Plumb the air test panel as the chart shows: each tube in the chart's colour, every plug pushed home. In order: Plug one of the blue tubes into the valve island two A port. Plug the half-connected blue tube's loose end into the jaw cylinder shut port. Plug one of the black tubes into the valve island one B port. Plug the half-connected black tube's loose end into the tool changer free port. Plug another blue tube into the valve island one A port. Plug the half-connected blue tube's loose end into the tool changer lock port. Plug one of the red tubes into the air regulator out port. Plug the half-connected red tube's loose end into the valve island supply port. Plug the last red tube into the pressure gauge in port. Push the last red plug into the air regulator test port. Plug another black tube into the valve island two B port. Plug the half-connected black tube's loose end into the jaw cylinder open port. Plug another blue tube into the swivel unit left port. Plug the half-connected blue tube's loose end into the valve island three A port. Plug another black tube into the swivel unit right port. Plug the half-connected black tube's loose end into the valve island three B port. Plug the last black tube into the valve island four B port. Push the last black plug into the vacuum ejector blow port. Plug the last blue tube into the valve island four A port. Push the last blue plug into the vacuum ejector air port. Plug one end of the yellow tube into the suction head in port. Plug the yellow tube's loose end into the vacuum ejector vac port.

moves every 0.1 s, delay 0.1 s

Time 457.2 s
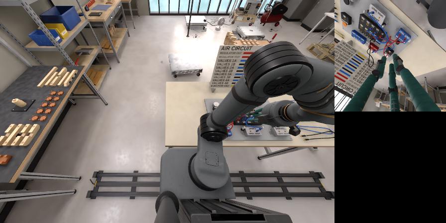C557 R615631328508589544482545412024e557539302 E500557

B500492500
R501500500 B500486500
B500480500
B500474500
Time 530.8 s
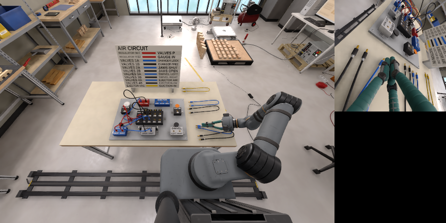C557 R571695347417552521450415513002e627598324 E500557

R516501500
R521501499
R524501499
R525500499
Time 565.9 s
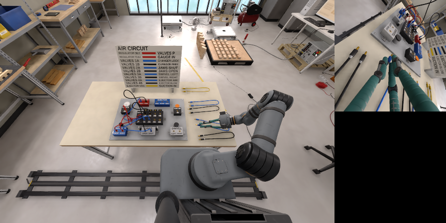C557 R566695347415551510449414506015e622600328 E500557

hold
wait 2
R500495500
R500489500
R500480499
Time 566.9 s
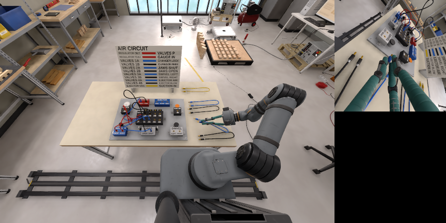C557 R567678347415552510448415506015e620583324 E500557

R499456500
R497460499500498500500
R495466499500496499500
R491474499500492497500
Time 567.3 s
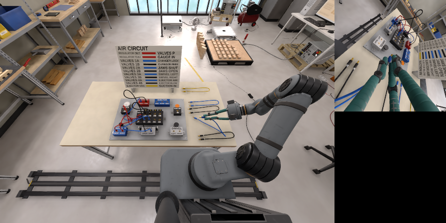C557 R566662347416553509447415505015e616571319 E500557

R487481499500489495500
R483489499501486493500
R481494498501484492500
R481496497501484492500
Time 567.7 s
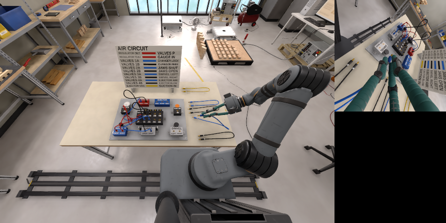C557 R559655346422562493439421492015e603561320 E500557

R481496497502484492500e473491505
R481496497502484491500
R480496496502485490500
R480497497503488489500
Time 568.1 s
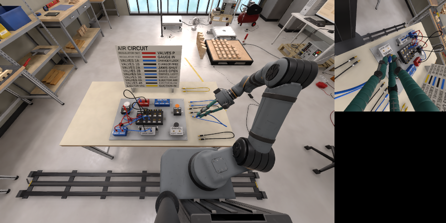C557 R550653345435572478432431475015e591556322 E500557

R481499496504490488500
R481500495505493487500
R481500495507496485500
R481501495508497484500
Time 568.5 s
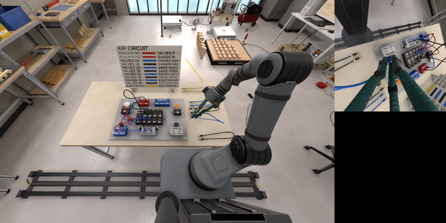C557 R543653343450584477425445463015e581551319 E500557

R481501495508497484500
R481502495508498484500
R481502495509498484500
R481502495509498484500
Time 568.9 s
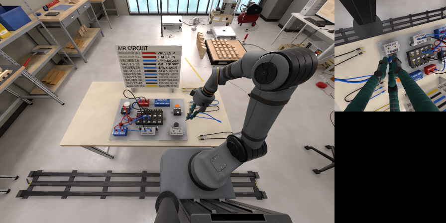C557 R535653341473596487416470455015e570544310 E500557

R481502495509499484500
R481503495509499484500
R481503495508498485500
R481503495508499484500
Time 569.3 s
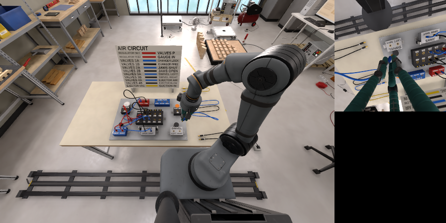C557 R527654338497600501414498450015e560541306 E500557

R481504495509499484500
R481504496509499484500
R481504496509498484500
R482504496509498484500
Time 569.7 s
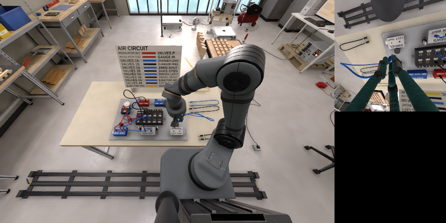C557 R518656336521597513417525449015e544543308 E500557

R483506496509498485500e450517499
R486513496508499488500e455520497
R490520496506499491500
R494528498503499494500
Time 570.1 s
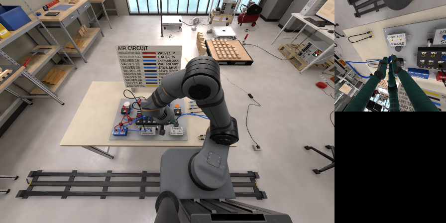C557 R511662334541587527427549453015e518552308 E500557

R496535500
R499538500500500500500
R500536500
R500530499
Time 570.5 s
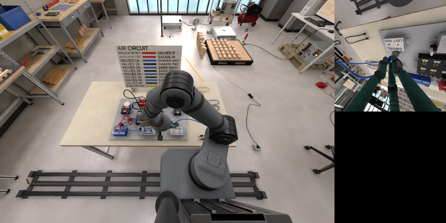C557 R510676334544585528429552453015e508560309 E500557

R500524499
R500517500
R500510500
R500504500
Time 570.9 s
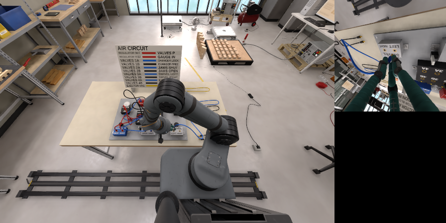C557 R510685334543586528428551453015e503568310 E500557

hold
hold
hold
hold
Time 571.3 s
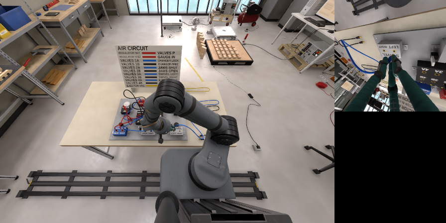C557 R510686334543586528428551453015e503569310 E500557

hold
hold
R499503499501500498500
R499505499501500496500
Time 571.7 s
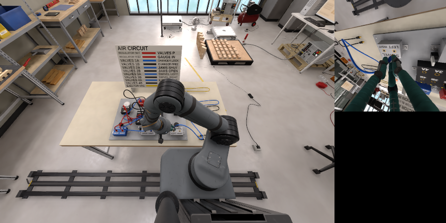C557 R510686334543586528428551453015e503569310 E500557

R498508499501501494500
R498510499501501494500
R500509500501501496500
R501507501
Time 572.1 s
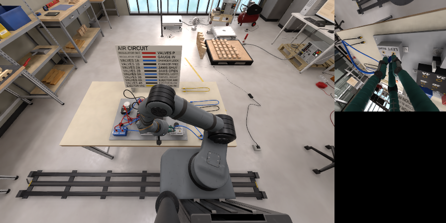C557 R510690334550582529432558455015e496574310 E500557

R502505502
R501505501
R500504500
R499503500
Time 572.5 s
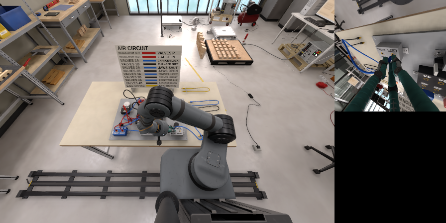C557 R510692334551581528432558455015e494577310 E500557

hold
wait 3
R500502500
R500503500
R499506500
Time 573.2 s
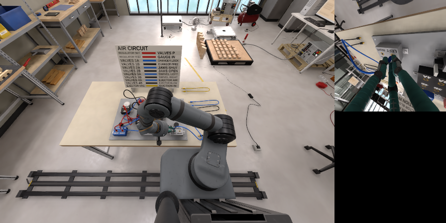C557 R510692334551581529432558455015e494578310 E500557

R499508500
R499508500
R499509500
R499510501
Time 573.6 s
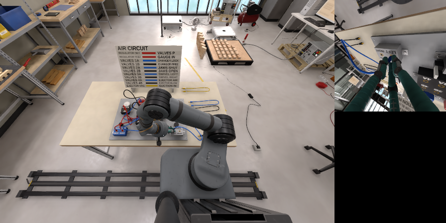C557 R510694334552580529433559456015e492580310 E500557

R500508501
hold
hold
hold
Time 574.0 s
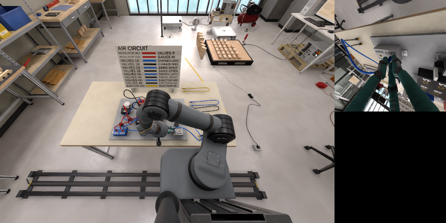C557 R510695334552580529433560456015e492581311 E500557

hold
hold
hold
hold
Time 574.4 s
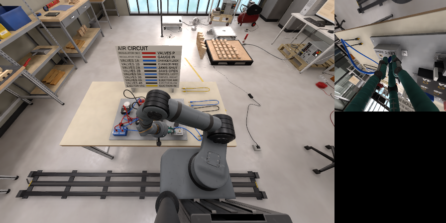C557 R510695334552580529433560456015e492581310 E500557

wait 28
R500503501
R500501500498500501510
R500500500499500501509
hold
R501500500
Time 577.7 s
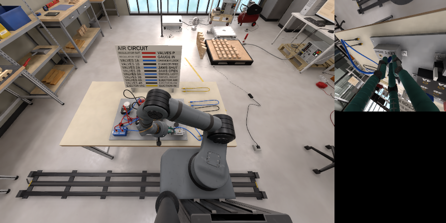C557 R510695334551581529432559455019e492580310 E500557

hold
R500499500
R498497499
R496492497
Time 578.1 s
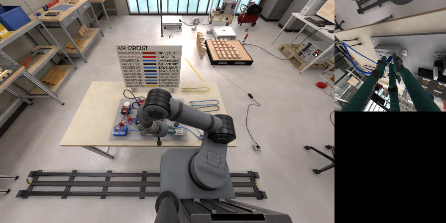C557 R510695334551581528432558455024e493579310 E500557

R494487496
R493481495
R492475495
R493469496
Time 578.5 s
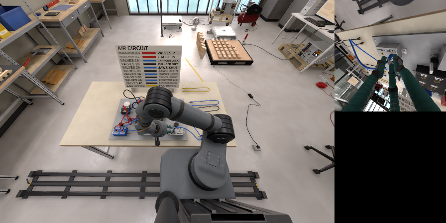C557 R508689332551581528432558455024e494575309 E500557

R496464497
R498461499
R499460500
R500459500
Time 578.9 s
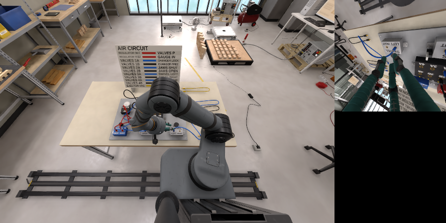C557 R505671331550582528432557455024e502560307 E500557

R500458500
R500458500
R500458500
R500459500
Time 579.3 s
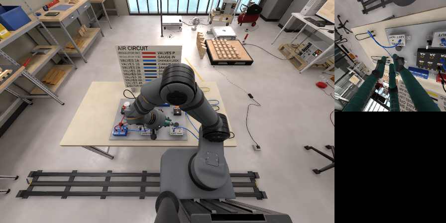C557 R505655331550582528432557455024e509552307 E500557

R500459501
R500464501
R500470501
R500479501
